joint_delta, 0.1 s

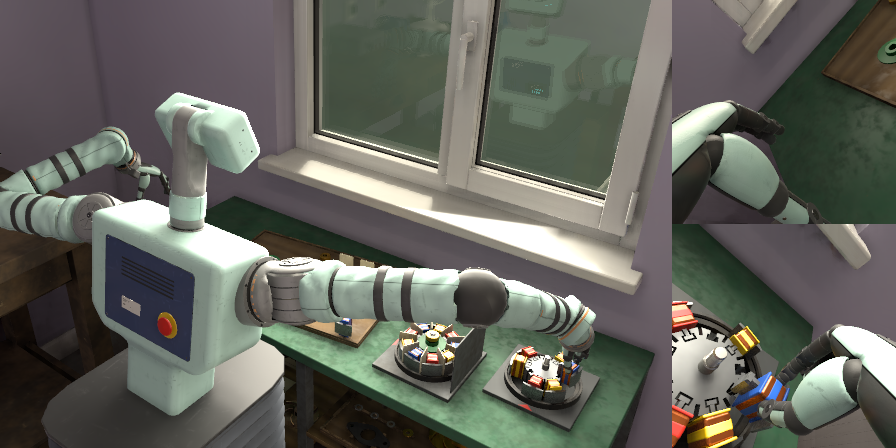R joints 88 99 -114 76 134 -24 -6, 505 -616 855, 1 2 -100, 98 -20 1, 8, tips 13 25 104, 13 53 105, 6 38 53. L joints -33 75 55 128 104 -83 43, 357 457 970, 0 0 -100, -100 0 0, 81, tips 13 10 103, 18 -89 104, 3 -90 105. Torso joints 191. Base. Camera -659 -840 1782, 71 50 -49, 58 -81 1

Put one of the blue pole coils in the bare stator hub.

R490496503498506508491492t503524490i505476489m500500500 B500500500
